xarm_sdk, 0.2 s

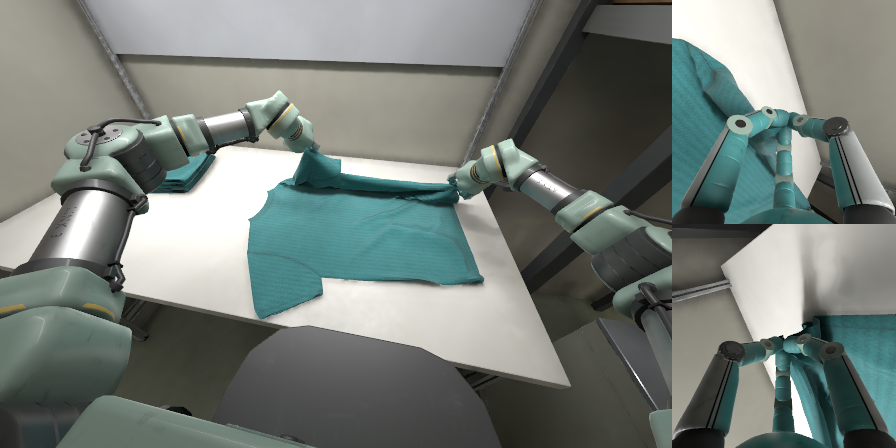R 777 -264 82, 68 -3 -73, -51 70 -51, 1, tips 0 -9 144, 7 3 143, -8 3 142. L 761 231 186, 79 0 -62, 61 17 77, 0, tips 0 10 144, 8 4 141, -5 -3 142. Base. Camera 108 15 501, 70 14 -70, 19 -98 0
right.set_servo_cartesian([777.2, -263.6, 82.0, -145.3, 27.5, -126.3])
right.set_gripper_position(5)
right.move_thumb(0.0, -9.3, 143.5)
right.move_index(7.1, 3.4, 142.9)
right.move_middle(-7.5, 2.8, 142.5)
left.set_servo_cartesian([761.3, 231.1, 186.0, 128.7, 7.9, 96.1])
left.set_gripper_position(0)
left.move_thumb(0.0, 9.6, 143.8)
left.move_index(8.1, 3.8, 141.5)
left.move_middle(-4.9, -2.6, 142.3)
base.move(0.0, 0.0, 0.0)

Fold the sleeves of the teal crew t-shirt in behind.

right.set_servo_cartesian([759.7, -263.5, 76.5, -148.4, 25.9, -127.7])
right.set_gripper_position(156)
right.move_thumb(0.0, 13.6, 127.4)
right.move_index(-21.2, -12.5, 116.9)
right.move_middle(20.9, -11.9, 117.5)
left.set_servo_cartesian([722.8, 230.7, 161.7, 133.1, 7.2, 96.7])
left.set_gripper_position(164)
left.move_thumb(0.0, -13.6, 127.7)
left.move_index(-21.6, 13.0, 117.6)
left.move_middle(22.5, 12.9, 116.7)
base.move(-0.1, 0.1, 0.0)
